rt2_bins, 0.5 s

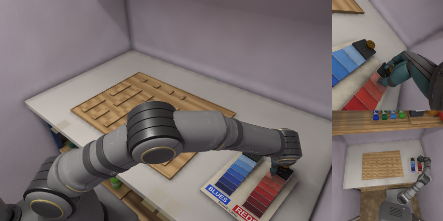R 539 -309 57, 0 0 -100, 100 1 0, 19, tips 13 15 104, 14 57 105, 6 37 62. Base. Camera -15 -384 651, 58 53 -62, 65 -76 -4

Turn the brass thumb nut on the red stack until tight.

0 129 108 127 128 128 128 177 128 128 128 127 132 128 128 128 128 128 128 128
